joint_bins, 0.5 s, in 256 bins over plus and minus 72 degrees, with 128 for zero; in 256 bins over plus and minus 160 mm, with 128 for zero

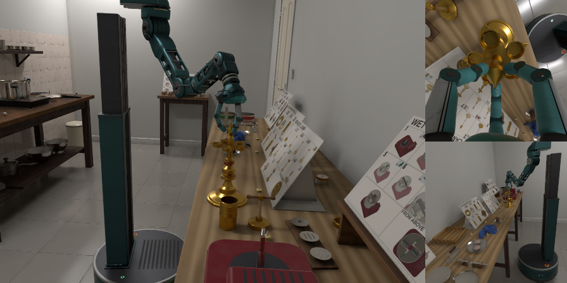R joints 56 39 85 -8 -84 -170, 377 -465 281, 0 -1 -100, -38 93 -1, 31, tips 0 -23 153, 20 12 153, -21 12 153. Torso joints 803. Base. Camera 194 -1569 535, 10 96 -26, 99 -10 4

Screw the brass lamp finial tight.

121 134 116 91 116 181 16 128 135 125 120 123 123 137 123 123 128 128 128 128
